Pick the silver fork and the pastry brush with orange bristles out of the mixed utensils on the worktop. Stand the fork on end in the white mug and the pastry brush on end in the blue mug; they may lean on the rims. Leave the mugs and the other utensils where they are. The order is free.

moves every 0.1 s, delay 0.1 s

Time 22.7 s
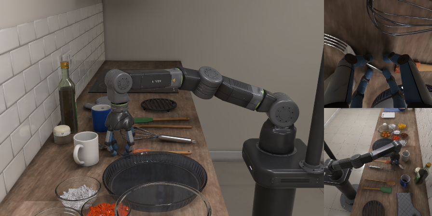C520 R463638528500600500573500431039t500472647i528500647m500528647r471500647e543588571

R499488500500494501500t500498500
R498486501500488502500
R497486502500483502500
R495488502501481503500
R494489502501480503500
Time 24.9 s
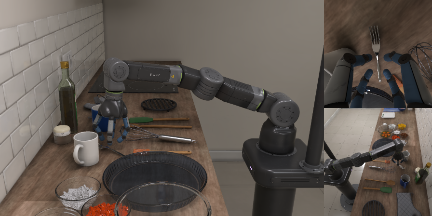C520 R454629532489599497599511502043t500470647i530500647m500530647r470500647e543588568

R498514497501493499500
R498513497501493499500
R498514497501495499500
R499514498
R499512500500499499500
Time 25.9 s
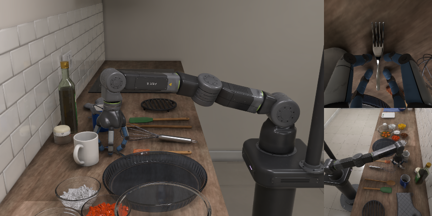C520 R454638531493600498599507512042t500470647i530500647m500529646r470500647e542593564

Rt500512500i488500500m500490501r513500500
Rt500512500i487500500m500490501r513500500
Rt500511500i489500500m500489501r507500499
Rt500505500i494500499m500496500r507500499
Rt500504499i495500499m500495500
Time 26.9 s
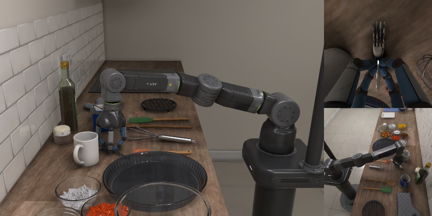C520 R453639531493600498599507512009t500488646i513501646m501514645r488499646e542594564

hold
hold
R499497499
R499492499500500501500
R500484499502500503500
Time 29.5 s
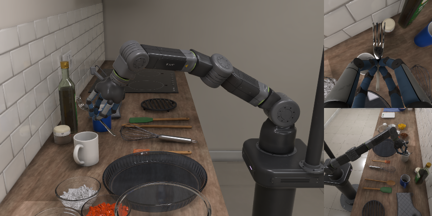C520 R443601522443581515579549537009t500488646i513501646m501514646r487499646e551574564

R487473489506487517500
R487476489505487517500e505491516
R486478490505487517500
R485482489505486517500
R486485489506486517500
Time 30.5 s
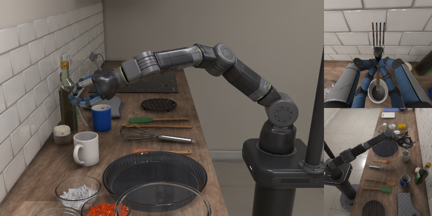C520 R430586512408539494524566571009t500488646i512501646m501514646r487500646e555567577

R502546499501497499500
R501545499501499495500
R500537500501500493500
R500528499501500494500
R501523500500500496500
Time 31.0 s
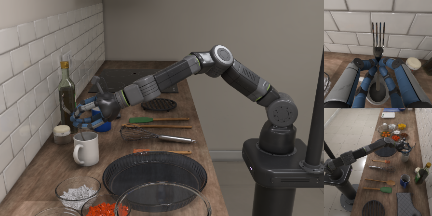C520 R430605510409540490520565574009t500488646i512501646m501513646r487500646e553569580

R501517500500500498500
R501509500
hold
hold
R500500500i494496497
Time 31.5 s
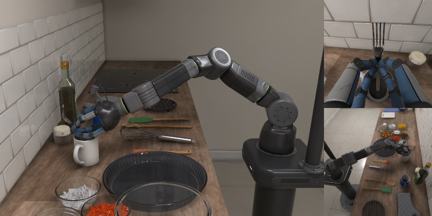C520 R430612510411544490523564574009t500488646i512501646m501513646r487500646e552571579

Rt500503499i496497498m497496498r505503498
R500499500t500501499i499499499m499498499r502501499
R500497500t500499500i501500500m500501500r499500500
Rt500499500i501500500m500501500r499500500
Rt500498500i501499500m500502500r498500500
Rt500497500i502499500m500503500r497501500
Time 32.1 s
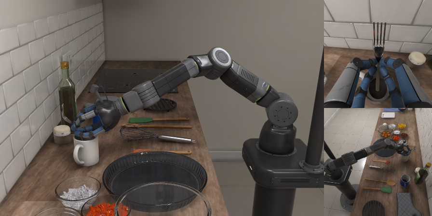C520 R430611510411544490523564574012t500486646i514502646m501515646r486499646e552571579

Rt500493500i506499500m499506500r493501500
Rt500492500i508499500m499507500
Rt500495500i506499500m499504500
Rm500502501
Rr498500501
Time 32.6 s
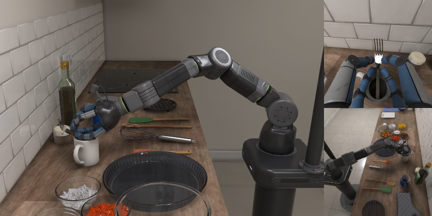C520 R430611510411544490523564574027t500478646i521500646m500521646r479500646e552571579

hold
Rr499500500
R502499500
R507494501
R516488503500500499500t500496500i504500500m500504500r496500500
R527481505501500495500t500490500i510500500m500510500r490500500e515481513
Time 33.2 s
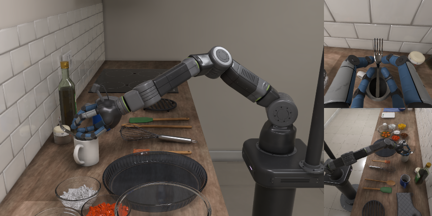C520 R432610511411544490523564574028t500478646i522500646m500522647r478500646e552570580

R536478507501500489500t500485500i515500500m500515500r485500500
R541479509502501484500t500486500i515500501m500515500r485500500
R543482510502501481500t500491500
R545487511502500479500
R546491512502500478500
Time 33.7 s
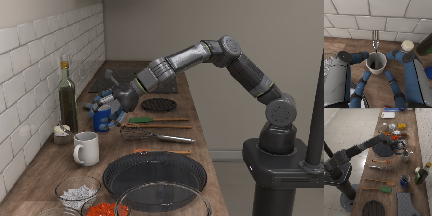C520 R450601514421561492536556575062t500460646i539500647m500539647r461500646e561561586

R546497513502500478500
R546501513502500478500
R544507514502500478500
R543512514502500478500e502502511
R540519514503501478500e498505510
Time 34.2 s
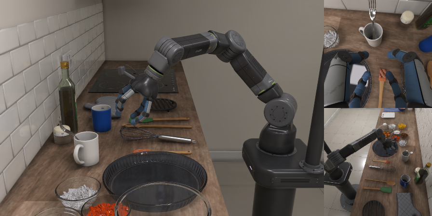C520 R472602521447585494552538576064t500460646i540500647m500540647r460500646e567556591

R537525514503501478500
R532531512503501478500
R527536511502500479500
R520541508502500479500
R514542506502500480500
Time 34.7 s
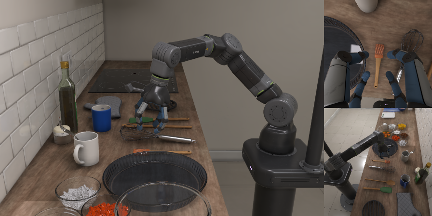C520 R489616526479598497562516577064t500460646i540500647m500540647r460500646e564560595

R507537503502501483500
R503528502502501488500
R501516501501500493500
hold
hold
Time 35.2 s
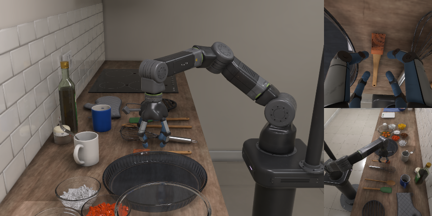C520 R492630528500600500564500577064t500460646i540500647m500540647r460500646e556568593

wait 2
R500507499500502500500
R501515498500504500500
R501520498
R500518499500502500500
R500515500
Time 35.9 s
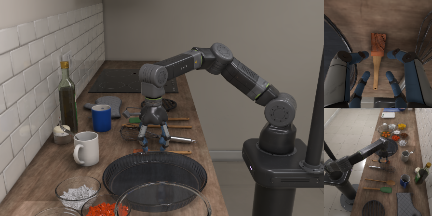C520 R493634527500600500566500575064t500460646i540500647m500540647r460500646e555569594

R500512500
R500507500
R500503500
Ri501500500
Rt500505500i494500500m500494500r505500500
Rt500511500i489500500m500489500r511500500
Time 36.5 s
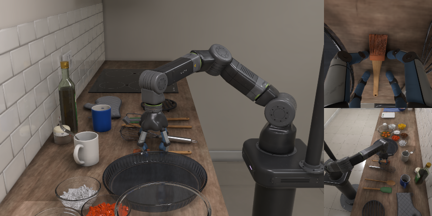C520 R493638527500600500567500574064t500460646i540500647m500540647r460500646e555571594

Rt500512500i488500500m500488500r512500500
Rt500509500m500488500r512500500
Rt500498500i501499500m500488500r512500500
Rm500488500r512500500
Rt500497499m500487500r512500500
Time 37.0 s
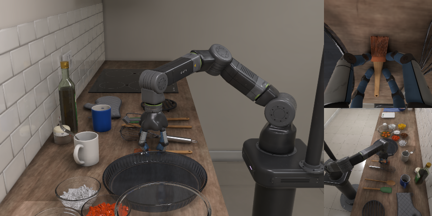C520 R492638527500600500567500574041t500468648i535502647m500525647r474500647e555570594

Rt500507498i492499498m499497498r503501498
Rt500513497i484499496m499490494r509501494
Rt500516495i479499493m499484490r515502490
R500500500500500501500i480498493m499483491r517501491
R500494500r514502493
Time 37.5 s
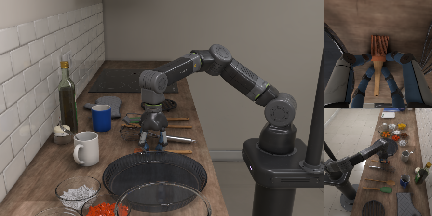C520 R493638527500600500567500574036t500469647i534502647m501521646r479498646e555571594

R499485501500500503500m498484492r512503495
R499474502499500507500i481496493
R498466504499500513500i481495493m498487493
R496461506499500517500
R495463507499500517500
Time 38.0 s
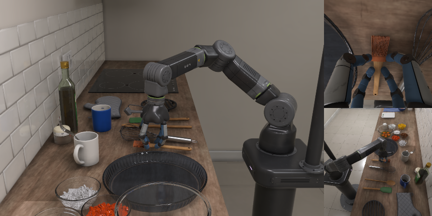C520 R492630528491600499567506574033t500470646i533503647m501520645r480498645e559565596

R494470508499500515500t500513495i481494493m498487494r513504494e522483511
R495481506500500510500
R497491503500500505500
R499497500r512505494
hold
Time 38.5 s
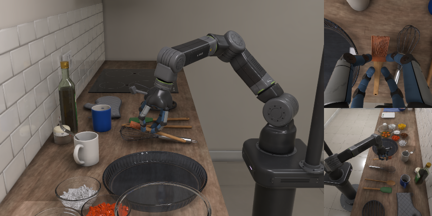C520 R489618531471596499564520574033t500470646i533503647m502520645r480498645e568558600

Ri481493492m497487494r512506494
R499498501500500501500
R494490506500501503500
R489480513501503507500
R481468521502505511500i481492493r512506495
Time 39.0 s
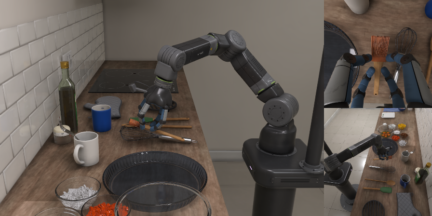C520 R488615532468595499564522574033t500470646i532503646m502520645r480498645e569557600

R475461526502506515500
R470457531502506517500
R469458533503507519500t500513495i481491493m496488495r511507495
R468460535503507519500
R468462535503507520500
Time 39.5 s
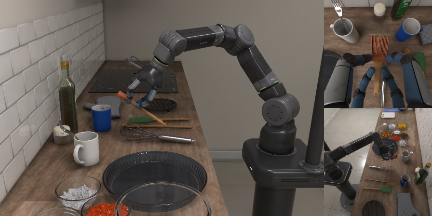C520 R474597546445584507564536568034t500470646i533503646m502520646r480499646e577552601

R467465536503507520500
R467467536503508521500i480490492r511508495
R467472536503508521500
R468476536503508521500
R468481535504507521500e502499499
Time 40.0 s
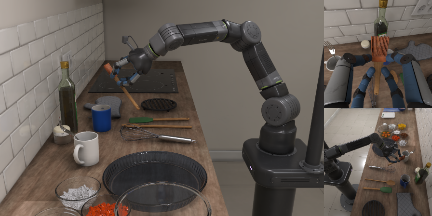C520 R458580563423561519557553563034t500470646i533503646m502521646r480499646e583548600

R468485535504507520500
R467492533503506518500
R467498531502506516500
R466508529502505513500t500514494m495488495
R468518526501503509500
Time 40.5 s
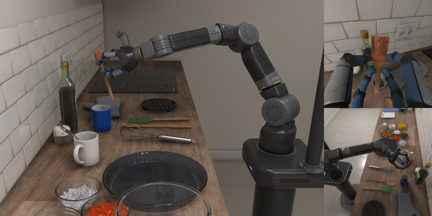C520 R442575580411535530546565560034t500471646i533503646m502521646r480499646e581549600

R476530518501502505500
R486538510500501502500
R493545503499500497500
R496547502498500494500e486515508
R497541500498500493500
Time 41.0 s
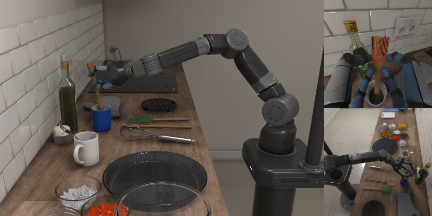C520 R433591586411532532545567559033t500471646i533503646m502521646r480499646e572556603

R498533500498500495500
R499525500498500496500
R500522500
R500513499
R500506499
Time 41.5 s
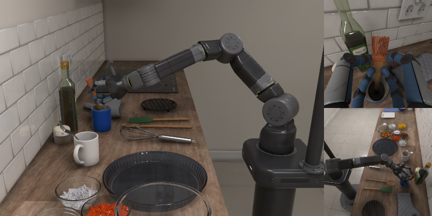C520 R433605586413539531550565557033t500471646i533503646m502521646r480499646e568561605

hold
hold
hold
R500499500t500507498i490497497m497494498r506503498
Rt500501500i499500500m500499500r501500500
R500498500t500499500i501499500m500501500r499500500
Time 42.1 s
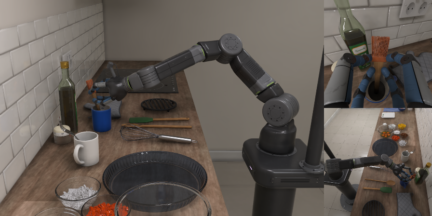C520 R433606586413539531550565557034t500471646i533504647m501521646r480499646e568561605

R500498500t500498500i502498500m500502500r498500500
R500498500t500498500i502498500m500503500r497500500
R501497500t500497500i502499500m500504500r496500500
R506493498t500493500i506498500m499511500r489501500
R513488495t500497500i502497500m499509500r491501500
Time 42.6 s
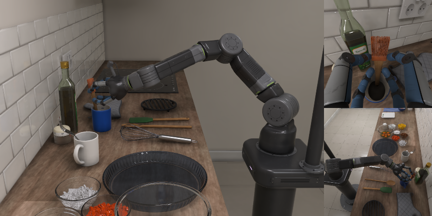C520 R433605586413539531550565557041t500467646i536504647m501525646r476499646e568561605

R524480491t500494500i506497499m499512500r487501500
R533473489t500490500i509498499m499514500r486500500
R541465486t500485500i515499500m500517500r483500500e538470492
R543464485t500483500i517499500m500518500r481500500
R538468486t500482500i518500500m500519500r481500500
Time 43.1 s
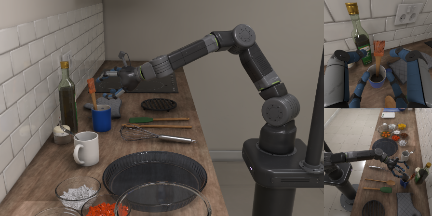C520 R447593581413539531549566557077t500451647i550500647m500545646r456500646e579551603

R528476489t500487500i514500500m500515500r484500500
R516487494t500494500i507500500m500510500
Ri501500500
hold
hold
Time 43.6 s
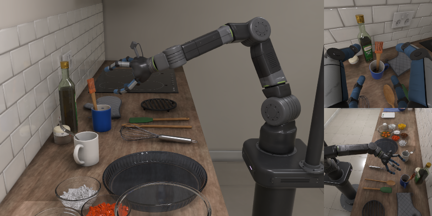C520 R457585577413539531550565557109t500437647i564500647m500563647r438500646e592543597

Ri499500500
hold
hold
hold
hold
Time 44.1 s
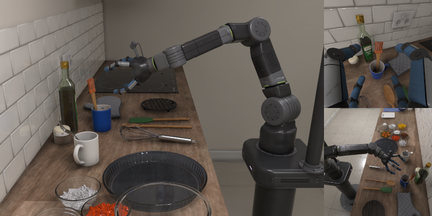C520 R457585577413539531550565557109t500437647i564500647m500563647r437500646e592543598

hold
hold
hold
hold
hold
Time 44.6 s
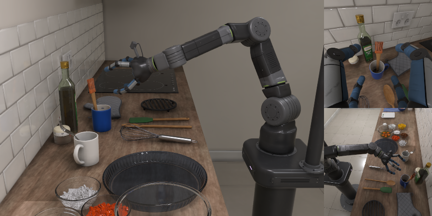C520 R457585577413539531550565557109t500437647i564500647m500563647r437500646e591543598

done
